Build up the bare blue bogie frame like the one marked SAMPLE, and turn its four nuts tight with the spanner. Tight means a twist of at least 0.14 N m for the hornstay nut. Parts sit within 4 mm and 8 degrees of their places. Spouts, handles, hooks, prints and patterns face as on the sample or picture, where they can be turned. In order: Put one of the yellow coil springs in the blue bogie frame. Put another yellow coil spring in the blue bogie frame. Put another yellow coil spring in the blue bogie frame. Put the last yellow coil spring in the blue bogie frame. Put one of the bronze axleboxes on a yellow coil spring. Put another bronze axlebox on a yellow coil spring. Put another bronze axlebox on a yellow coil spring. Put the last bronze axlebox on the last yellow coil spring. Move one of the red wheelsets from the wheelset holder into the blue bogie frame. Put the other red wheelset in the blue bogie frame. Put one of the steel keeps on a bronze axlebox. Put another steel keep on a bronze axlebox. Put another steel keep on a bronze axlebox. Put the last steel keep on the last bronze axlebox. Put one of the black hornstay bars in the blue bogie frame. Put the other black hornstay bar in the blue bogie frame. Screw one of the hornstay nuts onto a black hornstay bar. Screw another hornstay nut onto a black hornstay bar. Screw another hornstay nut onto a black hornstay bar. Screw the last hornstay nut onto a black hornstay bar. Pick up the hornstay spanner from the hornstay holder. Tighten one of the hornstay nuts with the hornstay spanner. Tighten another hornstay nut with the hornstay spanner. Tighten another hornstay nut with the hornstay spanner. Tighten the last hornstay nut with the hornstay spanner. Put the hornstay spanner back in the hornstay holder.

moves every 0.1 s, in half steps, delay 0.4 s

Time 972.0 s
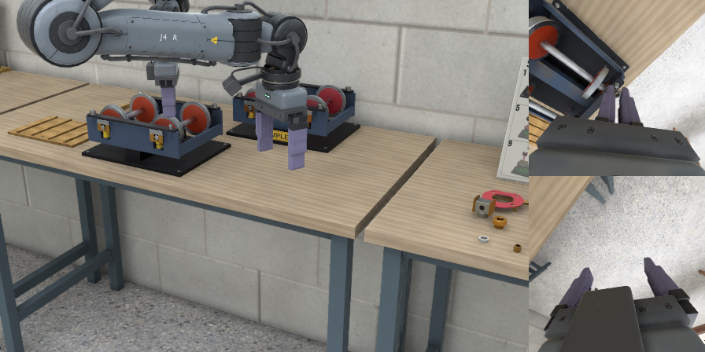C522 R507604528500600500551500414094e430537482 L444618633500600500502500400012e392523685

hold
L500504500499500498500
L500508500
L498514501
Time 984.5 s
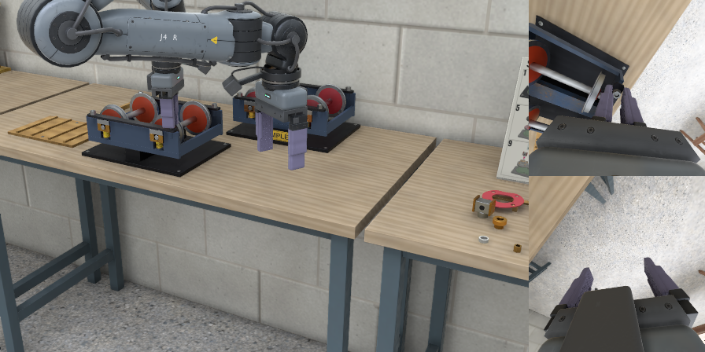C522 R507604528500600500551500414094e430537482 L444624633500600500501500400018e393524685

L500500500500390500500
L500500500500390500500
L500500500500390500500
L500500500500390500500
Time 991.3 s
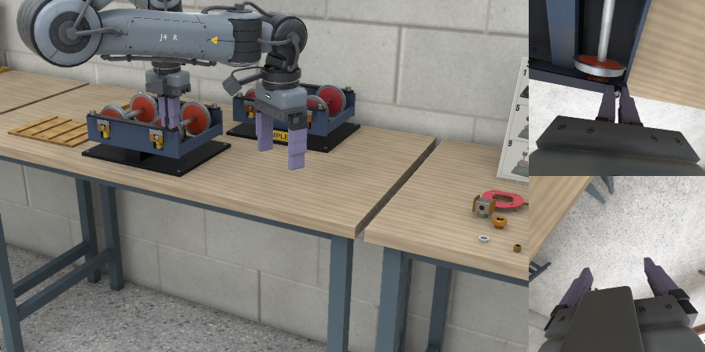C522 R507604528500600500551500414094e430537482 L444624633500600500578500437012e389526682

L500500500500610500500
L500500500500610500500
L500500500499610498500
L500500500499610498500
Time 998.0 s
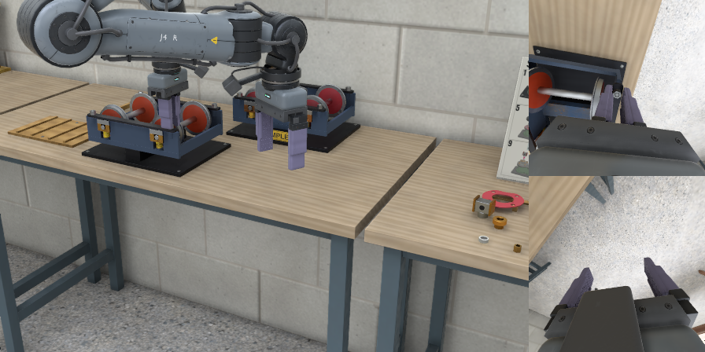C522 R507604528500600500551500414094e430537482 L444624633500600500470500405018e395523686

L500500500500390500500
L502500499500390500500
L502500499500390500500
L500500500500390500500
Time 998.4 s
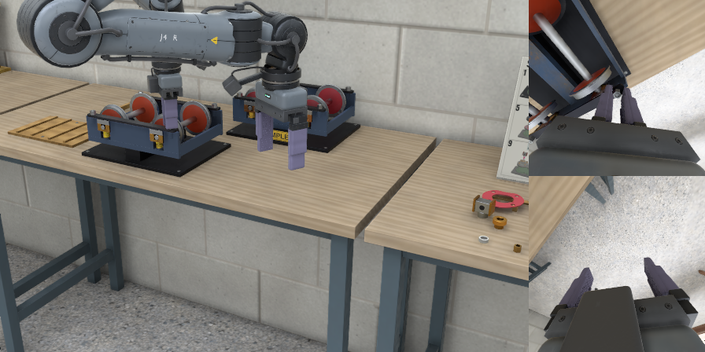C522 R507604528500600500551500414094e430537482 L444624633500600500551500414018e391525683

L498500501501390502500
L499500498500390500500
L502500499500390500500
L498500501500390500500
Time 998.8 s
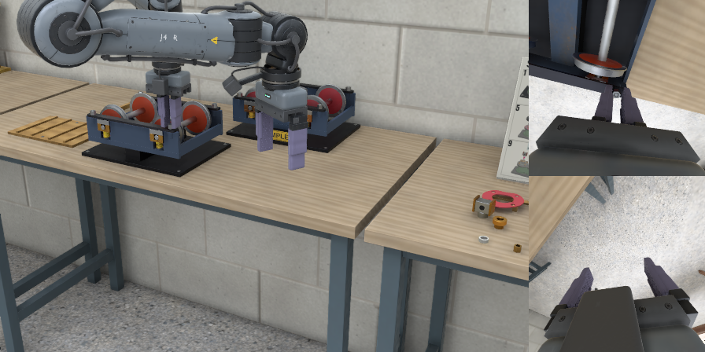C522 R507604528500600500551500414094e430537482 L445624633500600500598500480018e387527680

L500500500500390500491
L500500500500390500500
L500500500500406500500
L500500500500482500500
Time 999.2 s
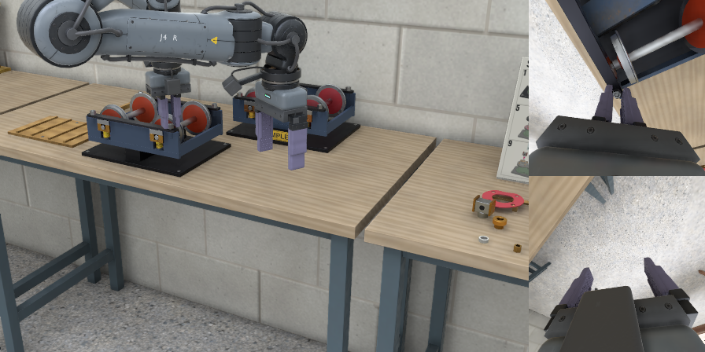C522 R507604528500600500551500414094e430537482 L444624633500600500581500559018e382530675

L500500500500566500500
L500500500500604500500
L500500500500610500500
L500500500500610500500
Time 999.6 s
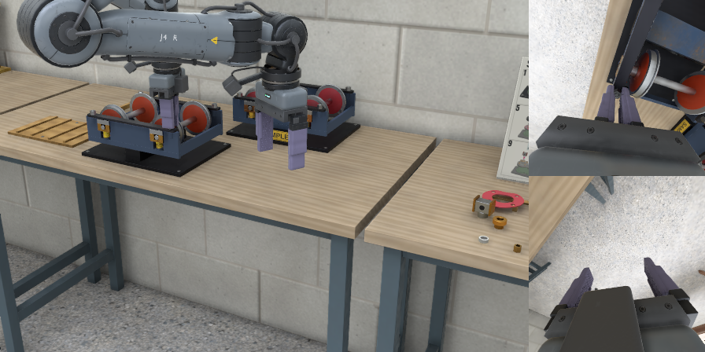C522 R507604528500600500551500414094e430537482 L444624633500600500538500592012e379531671

L500500500500612500500
L500500500500610500500
L500502500500610500500
L500502500500610500500
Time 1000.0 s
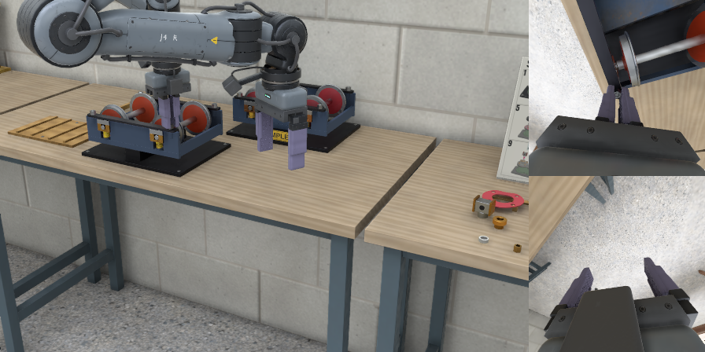C522 R507604528500600500551500414094e430537482 L444624633500600500593500536012e384529677

L500502500500610500500
L500502500500610500500
L500502500500610500500
L500502500500610500500
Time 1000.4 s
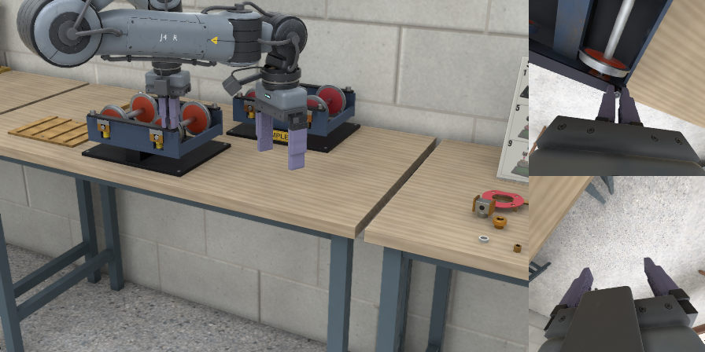C522 R507604528500600500551500414094e430537482 L444624633500600500589500455012e388527681

L500502500500610500500
L500502500499610498500
L500502500499610498500
L500502500500610500500
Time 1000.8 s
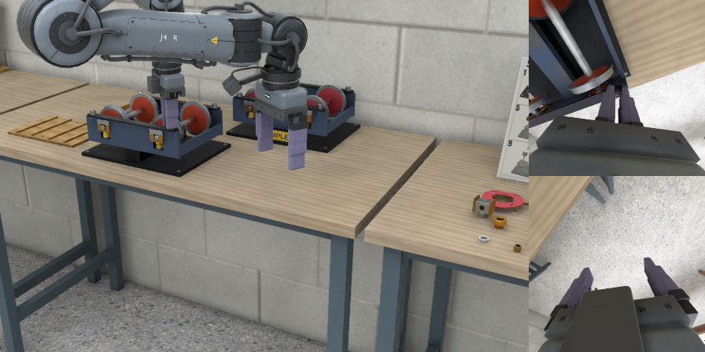C522 R507604528500600500551500414094e430537482 L444624633500600500526500403012e393525684

L500502500500610500500
L500502500500610500500e524490513
L500502500500602500510
L500500500500564500506
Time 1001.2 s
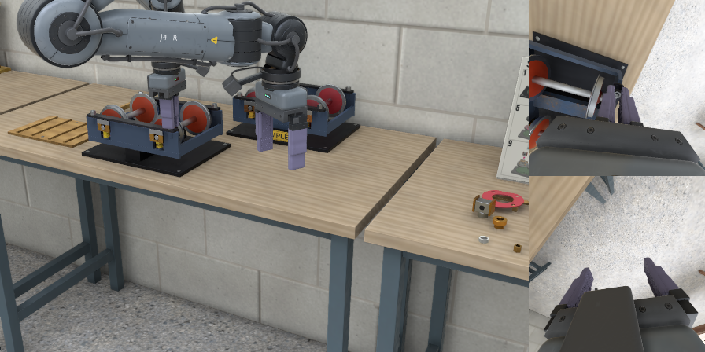C522 R507604528500600500551500414094e430537482 L444624633500600500446500416012e396523687

L500500500500522500500
hold
hold
hold
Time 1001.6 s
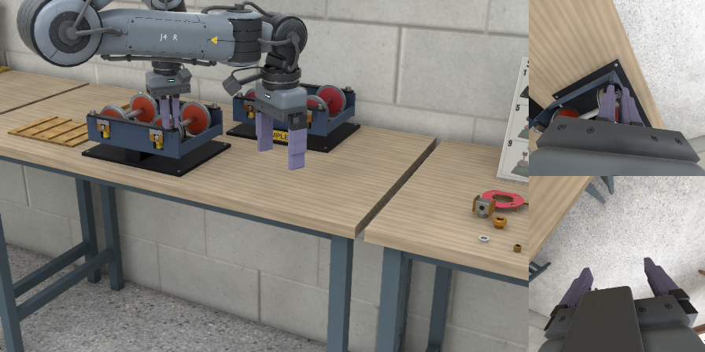C522 R507604528500600500551500414094e430537482 L444625633500600500404500471012e400521689

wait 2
L500500500500458500500
L500500500500414500500
L500502500500398500500
L500500500500396500500
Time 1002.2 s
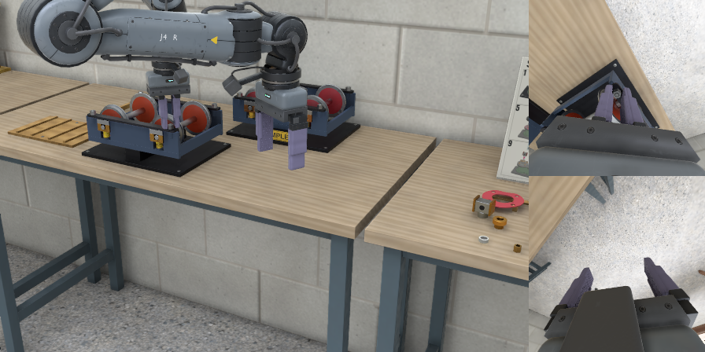C522 R507604528500600500551500414094e430537482 L444625633500600500404500471018e400521689

L500500500500396500500
L500500500501398502500
L500500500501398502500
L500500500500396500500
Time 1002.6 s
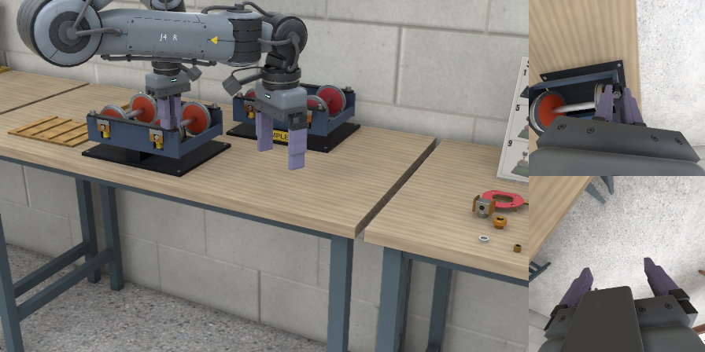C522 R507604528500600500551500414094e430537482 L444625633500600500438500421018e397522687

L500500500500396500500
L500500500500398500500
L502500499500398500500
L500500500500396500500
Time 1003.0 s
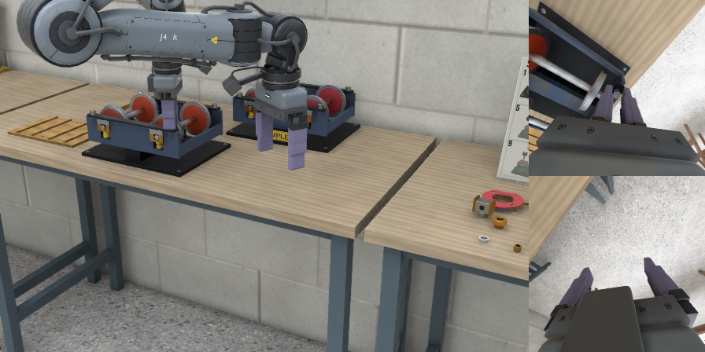C522 R507604528500600500551500414094e430537482 L445625633500600500512500401018e393524685

L500500500500396500500
L500500500500396500491
L500500500500398500500
L500500500500412500500
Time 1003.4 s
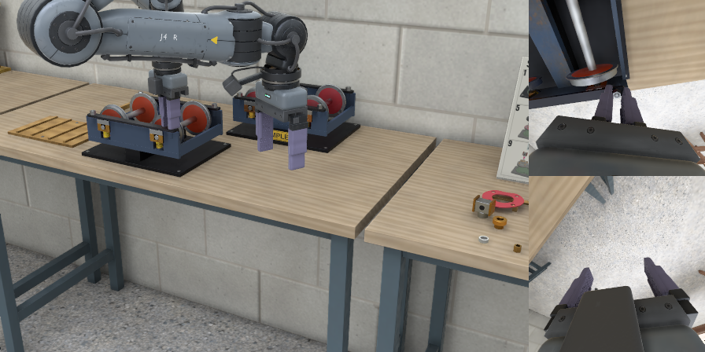C522 R507604528500600500551500414094e430537482 L444625633500600500579500438018e389526682

L500500500500480500500
L500500500500554500500
L500500500500590500500
L500500500500596500500
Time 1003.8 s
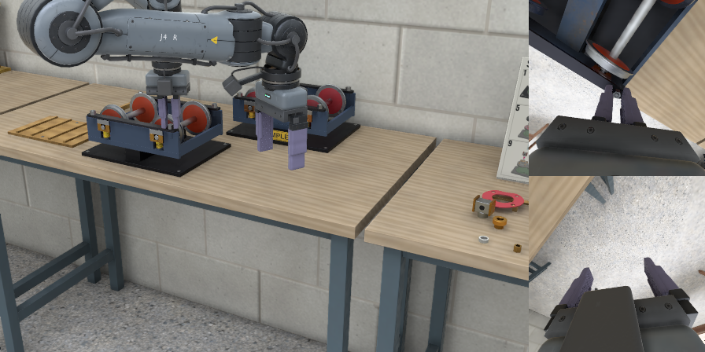C522 R507604528500600500551500414094e430537482 L444625633500600500599500511018e385528678

L500500500500594500500
L500500500500594500500
L500500500500596500500
L500500500500596500500
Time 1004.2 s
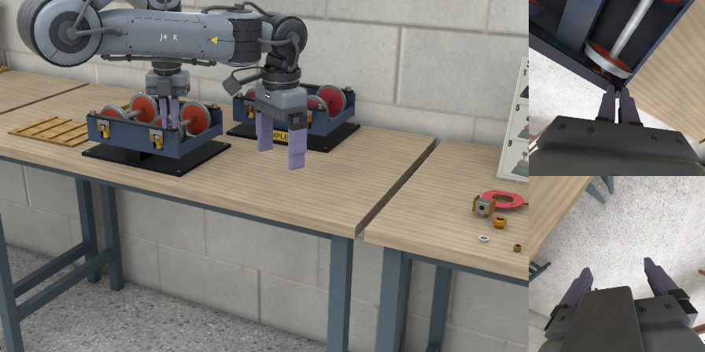C522 R507604528500600500551500414094e430537482 L444625633500600499596500472012e388526681

L500500500500594500500
L500500500499594498500
L500500500499596498500
L500500500500596500500
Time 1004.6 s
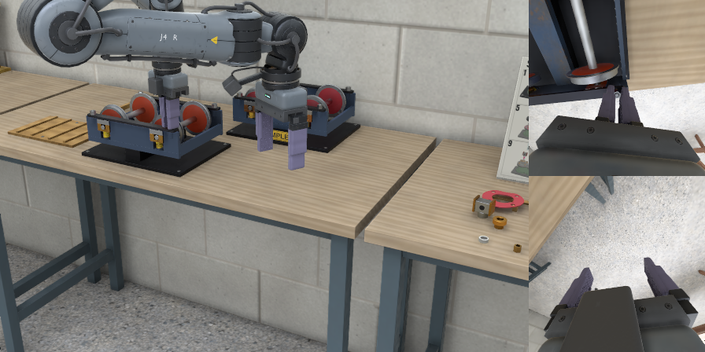C522 R507604528500600500551500414094e430537482 L444625633500600500554500416012e392525684

L500500500500594500500
L500500500500588500500
L500500500500556500500
hold
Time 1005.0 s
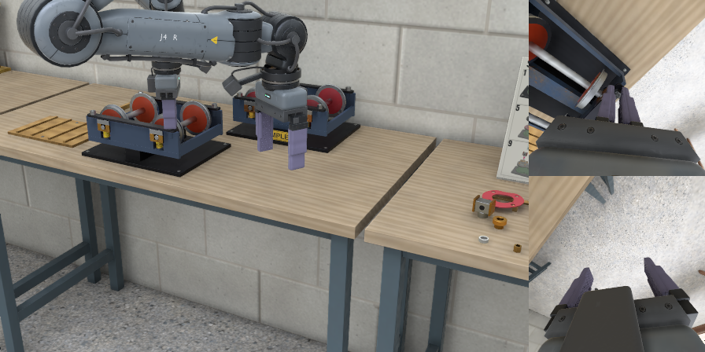C522 R507604528500600500551500414094e430537482 L444625633500600500484500401012e395523686

hold
hold
L500500500500500500506
hold
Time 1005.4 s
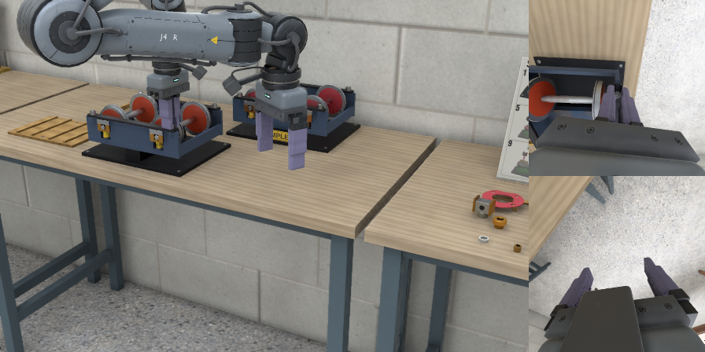C522 R507604528500600500551500414094e430537482 L444625633500600500438500422012e397523687

hold
hold
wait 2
L500488500
L500464500
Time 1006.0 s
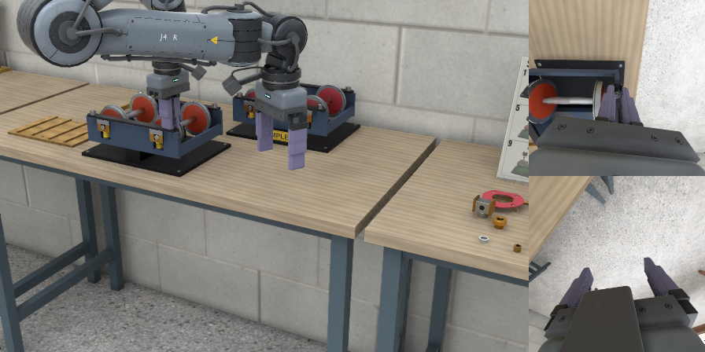C522 R507604528500600500551500414094e430537482 L444625633500600500438500422018e397523687

L495452516500498500509
L485458541500496500500
L474470569500492500500
L466482590500490500500
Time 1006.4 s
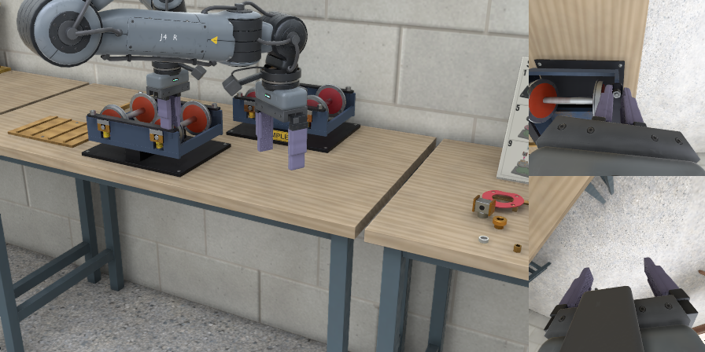C522 R507604528500600500551500414094e430537482 L444623633500600500438500422018e397521688

L462490604500490500500
L459494607500492500500
L461496606500492500500
L461498606500490500500
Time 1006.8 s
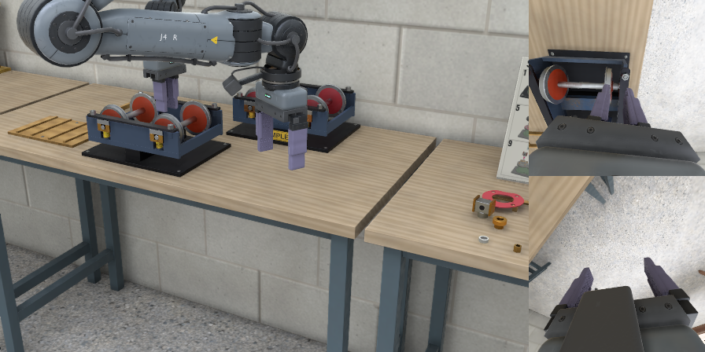C522 R507604528500600500551500414094e430537482 L440614644500600500441500419027e389507693

L460500604502490499500
L460502604502490499500
L460504604500490500500
L461506606500490500500
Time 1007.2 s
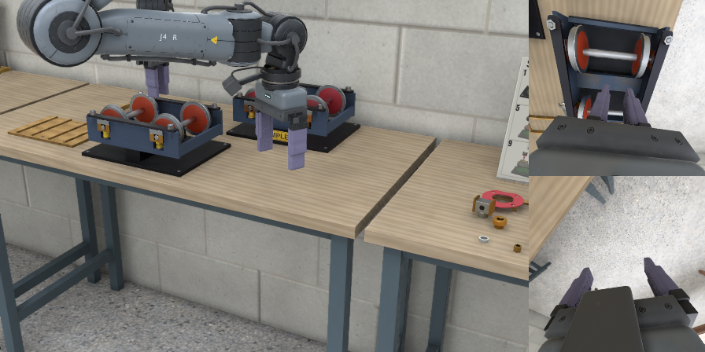C522 R507604528500600500551500414094e430537482 L432613668500600500447499415027e382490694

L460510604501490502500
L461516602501490502500
L463526601500492500500
L463534601500492500500
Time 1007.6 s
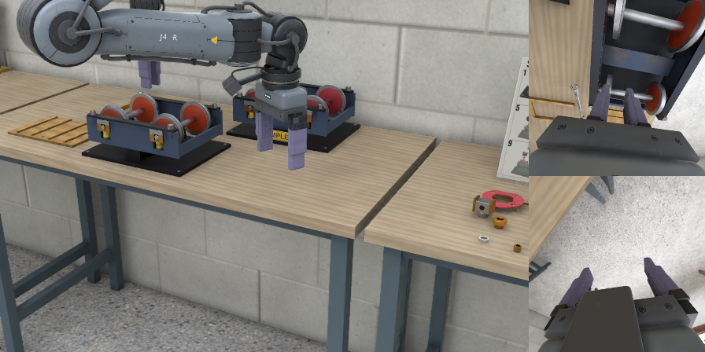C522 R507604528500600500551500414094e430537482 L422614694500600500454500411027e379483694

L466548593502490499500
L469564582502490499500
L476576563501490502500
L486582540501492502500
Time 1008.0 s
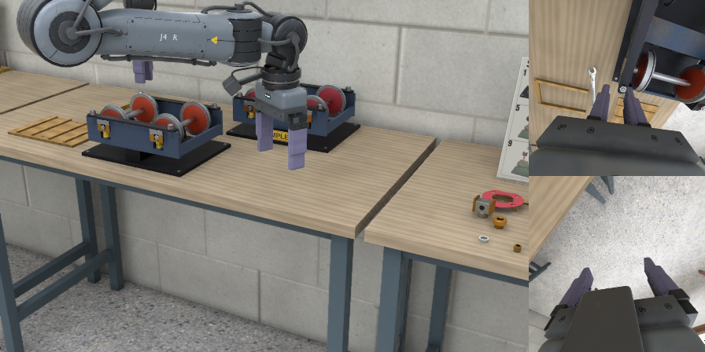C522 R507604528500600500551500414094e430537482 L415618714499600500460499408027e380487694

L494570519503494501500
L496544504
L496520502e513514500
L498510501
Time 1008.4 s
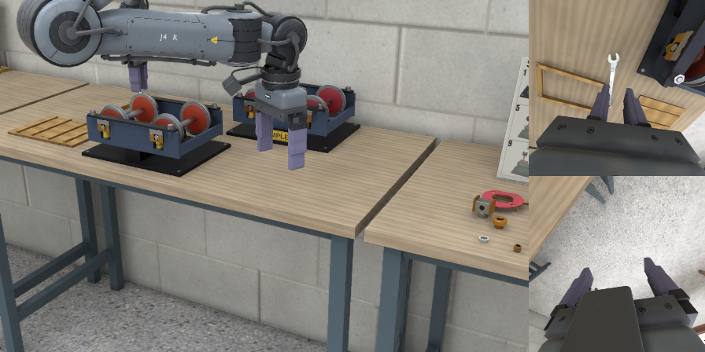C522 R507604528500600500551500414094e430537482 L409633730499600500467499406027e388504693

L503506501500500500500
hold
L500502500
hold
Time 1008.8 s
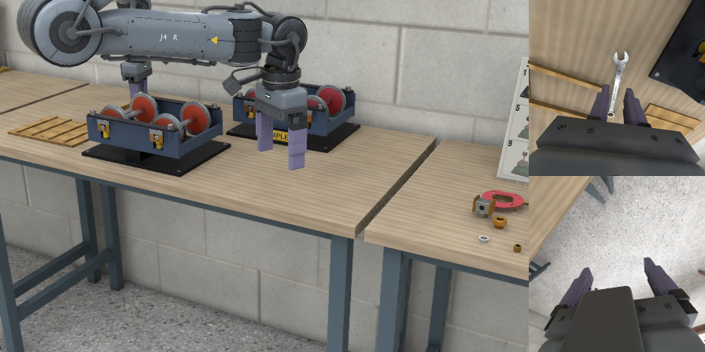C522 R507604528500600500551500414094e430537482 L408641732499600501469500405027e391509693

hold
hold
L502516499
L501532497
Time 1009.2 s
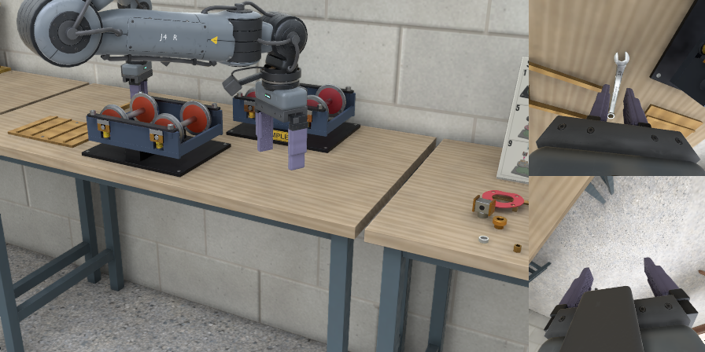C522 R507604528500600500551500414094e430537482 L409642732499600500469500405027e392510692

L503542496
L500542500
L501532502
L500520500500500500479
L500510500
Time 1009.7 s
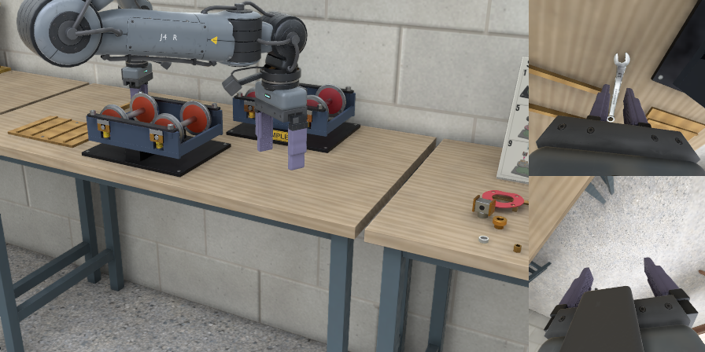C522 R507604528500600500551500414094e430537482 L409647731499600500469500405027e395516691

hold
hold
L498500501
hold
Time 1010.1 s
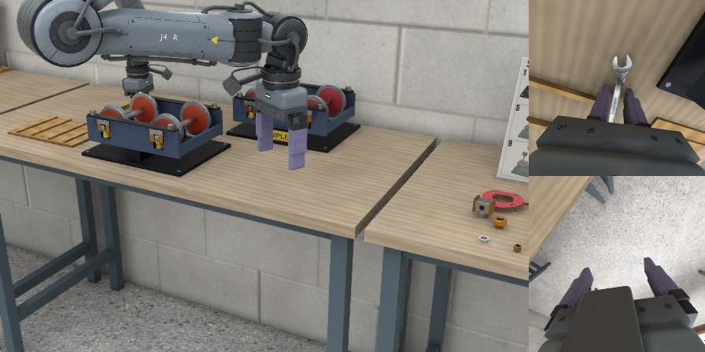C522 R507604528500600500551500414094e430537482 L409653731499600500469500405027e399521689

hold
hold
hold
L500486500
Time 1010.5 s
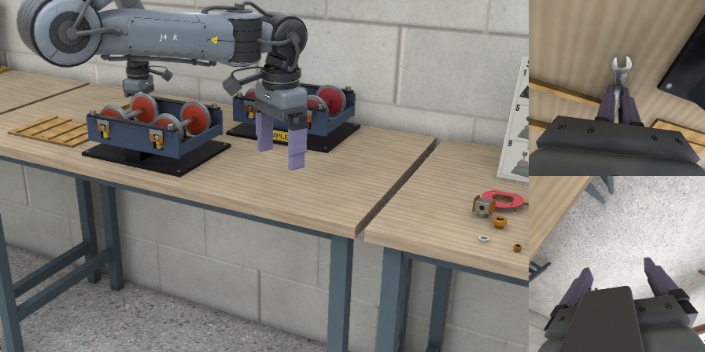C522 R507604528500600500551500414094e430537482 L409653731499600500469500405013e399521689

L500468500
L499440503
L501418502
L501406502500500500500
L500406500
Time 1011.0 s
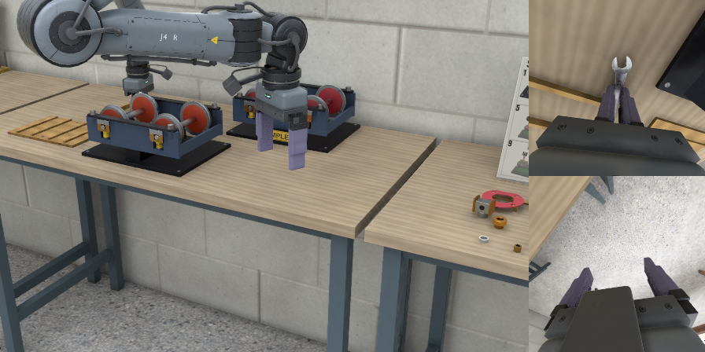C522 R507604528500600500551500414094e430537482 L409650731499600500469500405013e397518690

L502418499
L500436500
L499458498
L499474498500494500500
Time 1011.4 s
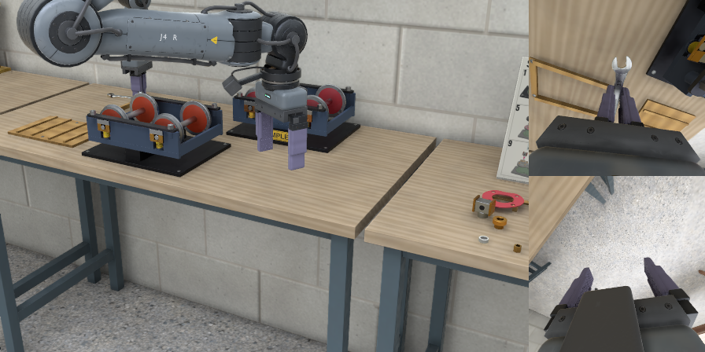C522 R507604528500600500551500414094e430537482 L409631731499600501469500405013e386499694

L502488499500456500500
L501496502500416500500
L500500500500400500500
L500500500502398499500
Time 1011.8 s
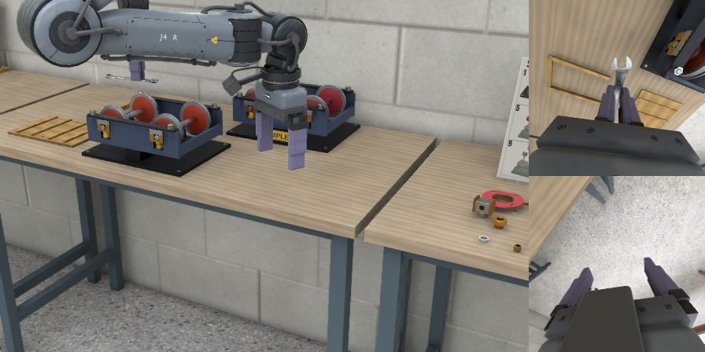C522 R507604528500600500551500414094e430537482 L409620731499600501470500404013e382490695

L500500500502396499500
L500500500502396499500
L500500500502398499500
L500500500500398500500
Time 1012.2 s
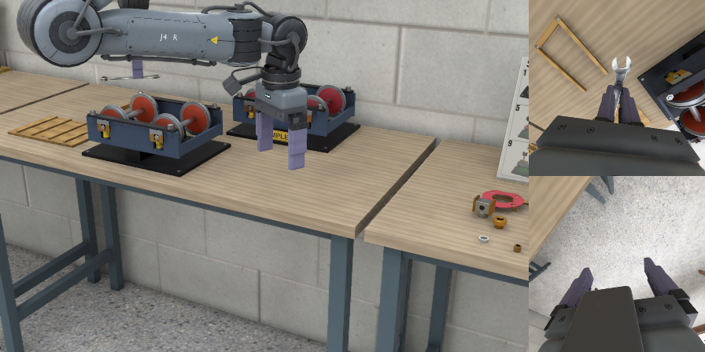C522 R507604528500600500551500414094e430537482 L409620731499600500539501408013e382490695

L500500500500396500500
L501498497501402502500
L505492488501434502500
L513486476499466503500
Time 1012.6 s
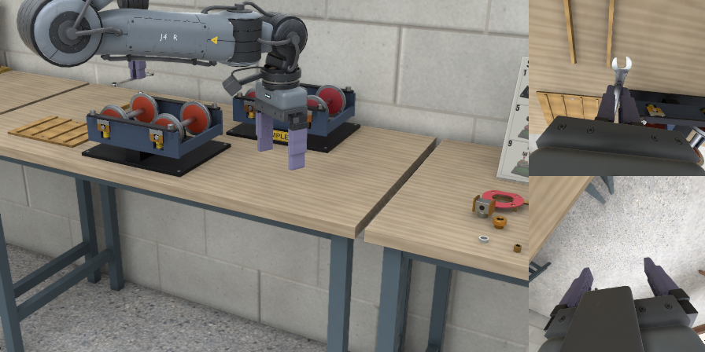C522 R507604528500600500551500414094e430537482 L409620731499600501593501462013e382490695

L524484453497472504500
L533488432496468506500
L538492423496464506500
L538494428496466504500
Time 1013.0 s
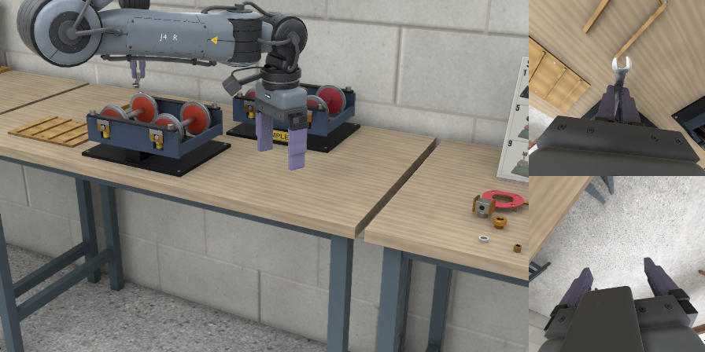C522 R507604528500600500551500414094e430537482 L411618727497600500599503516013e381489694

L521496456496480504500
L506500486498494501500
hold
hold
